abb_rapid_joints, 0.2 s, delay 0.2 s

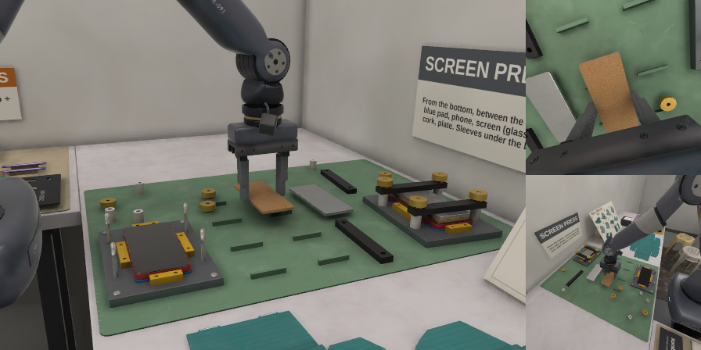R joints -9 49 85 0 46 99, 532 74 41, 1 0 -100, -100 0 -1, 57. Torso joints 523. Base. Camera 236 -635 320, 37 88 -31, 92 -38 1
MoveAbsJ [-9.0,48.7,85.1,-0.4,45.7,99.4], vmax, fine, tool0;
g_MoveTo 57.1;
Set_torso [523.4];
Set_base [0.0,0.0,0.0];

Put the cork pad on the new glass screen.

MoveAbsJ [-4.5,34.9,103.3,-0.4,41.6,94.8], vmax, fine, tool0;
g_MoveTo 53.4;
Set_base [-0.1,-0.2,0.0];
